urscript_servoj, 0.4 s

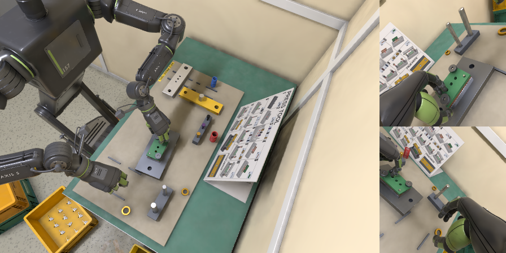R joints 108 77 -114 124 67 -53 41, 441 -286 166, -1 0 -100, 97 25 -1, 37, tips 15 20 125, 24 73 126, 6 72 125, -10 40 66, -21 39 60. L joints 82 17 -99 106 43 -73 82, 461 -43 86, -1 0 -100, -96 29 1, 38, tips 15 -20 124, 24 -73 125, 6 -73 125, -10 -40 66, -21 -39 60. Torso joints 471. Base. Camera 719 -380 972, -16 44 -88, 89 46 7
servoj([1.8906, 1.3366, -1.9854, 2.1698, 1.1623, -0.9243, 0.7218]) # right
rq_move(156) # right
set_thumb([0.015, 0.020, 0.125]) # right
set_index([0.024, 0.073, 0.126]) # right
set_middle([0.006, 0.072, 0.125]) # right
set_ring([-0.010, 0.040, 0.066]) # right
set_little([-0.021, 0.039, 0.060]) # right
servoj([1.4291, 0.2972, -1.7299, 1.8446, 0.7427, -1.2659, 1.4313]) # left
rq_move(155) # left
set_thumb([0.015, -0.020, 0.124]) # left
set_index([0.024, -0.073, 0.125]) # left
set_middle([0.006, -0.073, 0.125]) # left
set_ring([-0.010, -0.040, 0.066]) # left
set_little([-0.021, -0.039, 0.060]) # left
set_torso([0.471])
set_base([0.000, 0.000, 0.0000])

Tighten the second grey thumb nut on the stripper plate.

servoj([1.8904, 1.3342, -1.9850, 2.1710, 1.1604, -0.9258, 0.7257]) # right
set_index([0.024, 0.074, 0.126]) # right
set_middle([0.006, 0.073, 0.125]) # right
servoj([1.3841, 0.1051, -1.6853, 1.7112, 0.7640, -1.7015, 1.9257]) # left
rq_move(154) # left
set_middle([0.006, -0.074, 0.125]) # left
set_ring([-0.010, -0.041, 0.065]) # left
